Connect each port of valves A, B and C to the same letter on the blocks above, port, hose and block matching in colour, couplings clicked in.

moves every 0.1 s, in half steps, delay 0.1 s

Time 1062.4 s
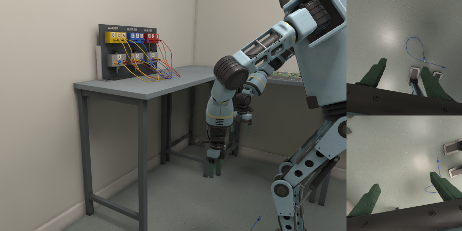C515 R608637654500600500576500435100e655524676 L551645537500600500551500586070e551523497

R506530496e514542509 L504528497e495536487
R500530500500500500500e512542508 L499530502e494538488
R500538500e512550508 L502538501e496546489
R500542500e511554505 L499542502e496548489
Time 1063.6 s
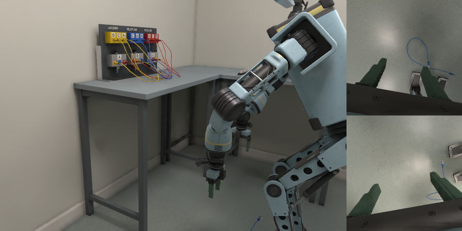C515 R609663654501600499576499435100e661556678 L552670537501600499551500586070e550552492

R500542500e504546500 L498542499e501544498
R500540500e504544500 L498540499e500542496
R500538500e504544502 L498538499e498540495
R500542500e504546500 L500542500e499542497
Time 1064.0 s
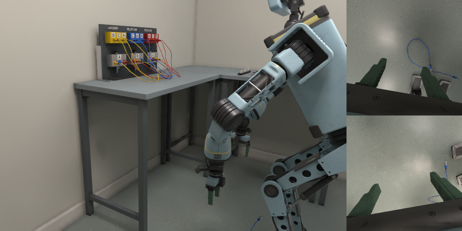C515 R609672654501600500576499435100e662566677 L552679537501600499551500586070e550562492

R500542500e503546499 L499542502e499544497
R500544500e503546499 L501544503e500544500
R499542502e502544501 L500542500e499544497
R500542500e504544502 L499540502e497542496
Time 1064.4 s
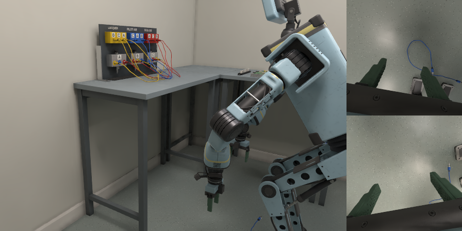C515 R609681654501600499576499435100e663576677 L552689536501600499551500586070e550571491

R500540500e504546502 L500540500e497542496
R500540500e504546502 L500540500e497542496
R500542500e502546501 L500544500e497544496
R500544500e504546502 L500544500e497544496
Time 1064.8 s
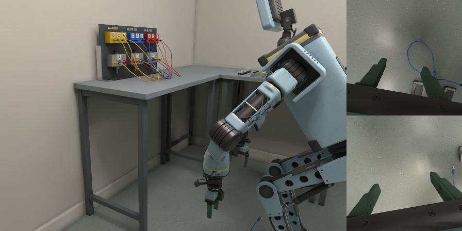C515 R609690654501600500576499435100e663585678 L552698537501600499551500586070e549580491

R500542500e503546504 L500540500e495544496
R500540500e502546505 L498538499e495542493
R500542500e503548504 L498542499e495546496
R500542500e503548504 L500542500e495546496
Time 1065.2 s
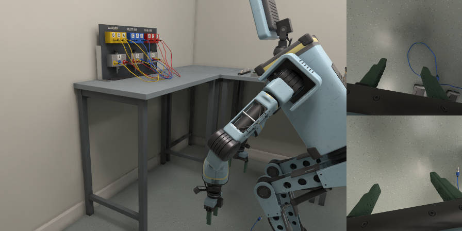C515 R609699654501600499576499435100e664595678 L552707537500600499551500586070e548590490

R500542500e503548504 L499542502e495546496
R500540500e504548506 L499540502e494544495
R500544500e503550504 L500544500e494548495
R500544500e503550504 L500544500e495548493
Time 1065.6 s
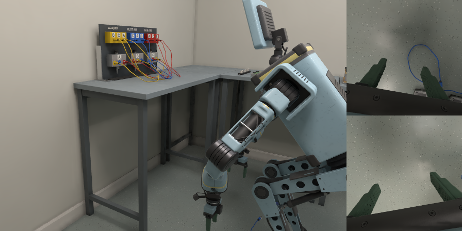C515 R609708654501600499576499435100e664606679 L552716537501600499551500586070e547600489

R500542500e504550506 L500542500e495546493
R497540501e504550506 L500540500e495546493
R497538501e504548506 L500540500e493546492
R499542502e505550504 L500542500e494546495
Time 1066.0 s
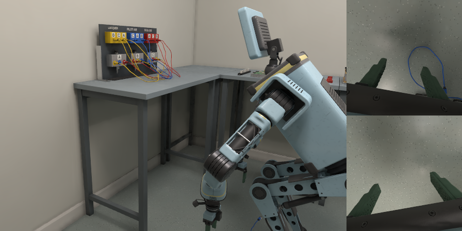C515 R609717654501600499576499435100e665617681 L552725537501600500551500586070e546610488

R499540502e505548504 L499540502e494544495
R500538500e505546504 L497538501e495544493
R497540501e503546504 L497540501e496544494
R500542500e504548502 L500540500e498544495
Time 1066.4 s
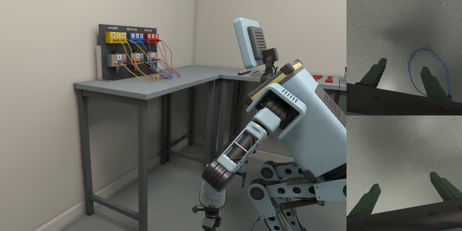C515 R609726654500600500576499435100e666627682 L551734537500600499551500586070e545620486

R500536500e506546501 L500536500e497542492
R500528500e507542503 L498530499502500501500e495538491
R497522501e505534503 L497524501e497530492
R499518502502500501500e505524498 L499516502e500522496
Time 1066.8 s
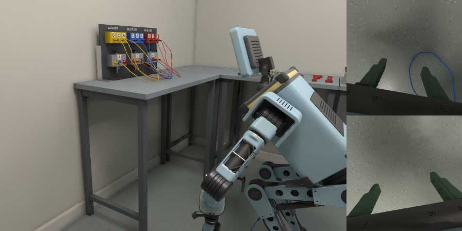C515 R608734654500600499576499435100e667637682 L551741537500600500551500586070e544629485

R500512500e506514496 L499510502e503514499
Re504508495 L500506500
hold
R500502500
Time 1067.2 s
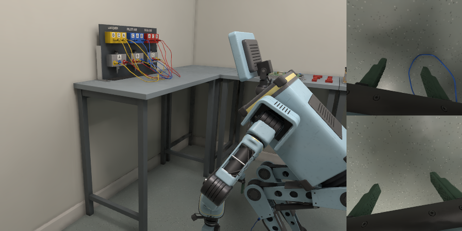C515 R608736654500600500576500435100e668641682 L551744537500600500551500586070e544632484

hold
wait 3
L505512503500508500480
L514526507500516500500
L525538512500524500500
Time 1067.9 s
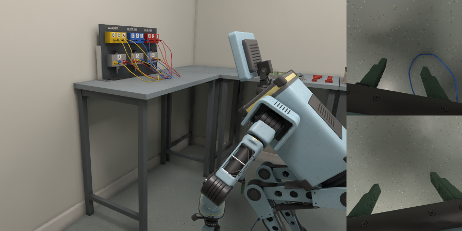C515 R608736654500600500576500435100e668641682 L551745537500600500553500585063e544633485

L531548515500530500500
L532552513499534502500
L529552514499532502500
L522546510500522500500
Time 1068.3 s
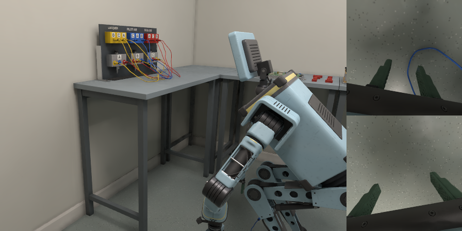C515 R608736654500600500576500435100e668641682 L557754540500600500570500572050e547639492

L513540506500512500500
L504536500
L500534500
L500526500
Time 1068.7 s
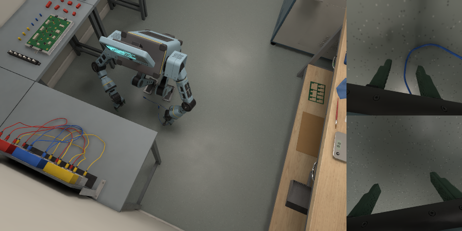C567 R371999484500600500554500584100e336910540 L490999452500600500427501568050e533914449

L500518500
L500510500
hold
hold
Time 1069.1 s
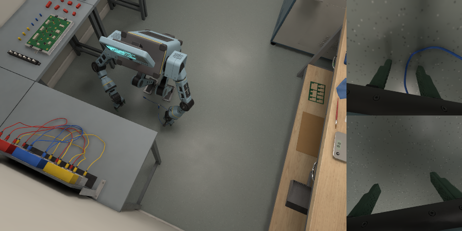C567 R371999484500600500554500584100e336910540 L490999452500600500426501568050e530916450

L500500500500500500460
L500500500500500500460
L500500500500500500460
hold
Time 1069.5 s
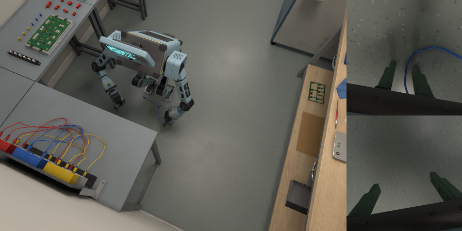C567 R371999484500600500554500584100e336910540 L490999452500600500426501568025e530916450

hold
hold
hold
hold
L500490500502500501540
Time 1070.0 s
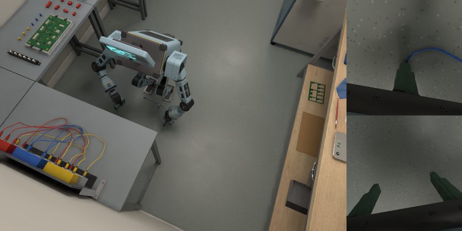C567 R371999484500600500554500584100e336910540 L490999452500600500426501568000e530916450

L500482500502502501540
L500486500500502500540
L499496502500500500540
L500500500
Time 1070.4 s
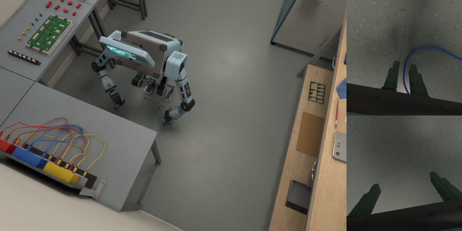C567 R371999484500600500554500584100e336910540 L490999452500600500427500568028e532915449

hold
hold
hold
L499512502
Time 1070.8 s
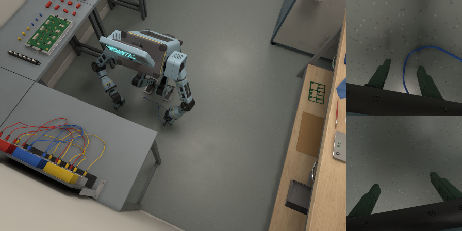C567 R371999484500600500554500584100e336910540 L490999452500600500427500568053e532915449

L496524502
L496526502
L500520500
L500512500
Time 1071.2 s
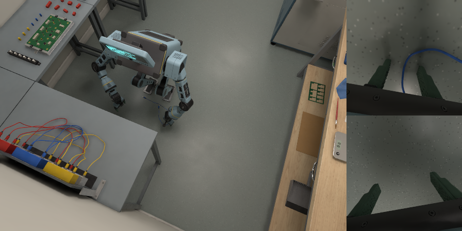C567 R371999484500600500554500584100e336910540 L489999452500600500427500568053e529917451

hold
hold
L500500500498500499460
L500500500498500499460
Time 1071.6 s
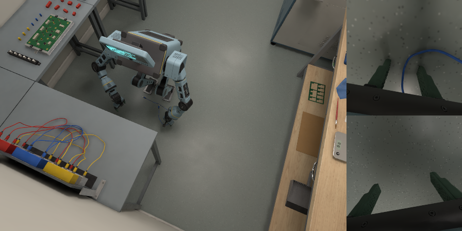C567 R371999484500600500554500584100e336910540 L489999452500600500427500568053e527918451

L499500502500500500460
L500500500502500501467
hold
hold
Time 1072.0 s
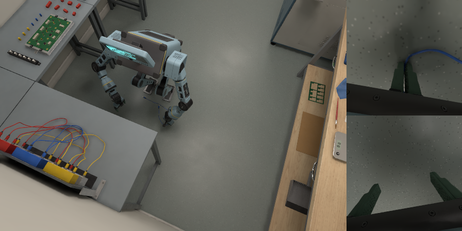C567 R371999484500600500554500584100e336910540 L489999453500600500427500568002e527918451

hold
hold
L508490491498500499500
L517476482497500498500
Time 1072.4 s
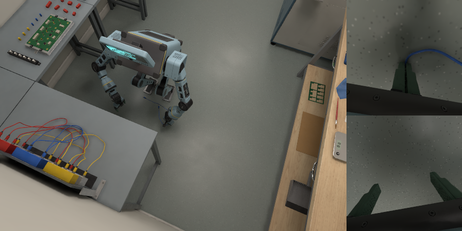C567 R371999484500600500554500584100e336910540 L489999453500600500427500568001e528918451

L528460468497500498500
L539446459495500497500
L546438451495500497500
L546438451495500497500
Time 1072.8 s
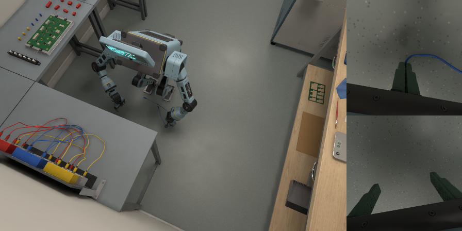C567 R371999484500600500554500584100e336910540 L496999445502600497427504568001e536912447

L547442450493500496500
L549446451493500496500
L556460448492500495500
L563474444490500493500
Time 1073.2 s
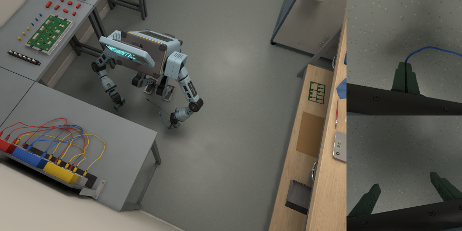C567 R371999484500600500554500584100e336910540 L507999434505600492427509568001e547901442

L569482442489500495500
L571484439489500495500
L571484439488500492500
L568484440488500492500
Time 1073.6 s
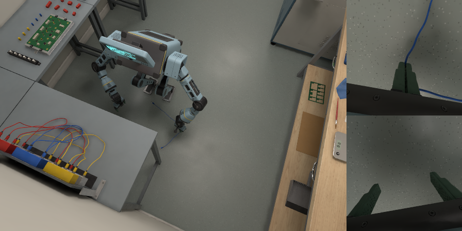C567 R371999484500600500554500584100e336910540 L522999421509598484428518567001e554894441

L570486441488500492500
L570484441487500494500
L570484441487500494500
L570484441488500492500
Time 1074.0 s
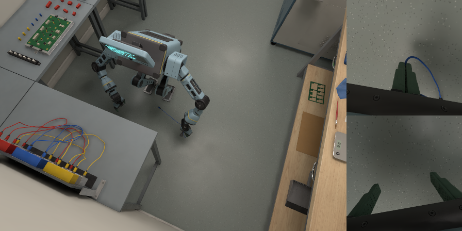C567 R371999484500600500554500584100e336910540 L537999408514596475429528565001e559889441

L571484439488500492500
L570484441488500492500
L570484441488500492500
L569484442489500495500
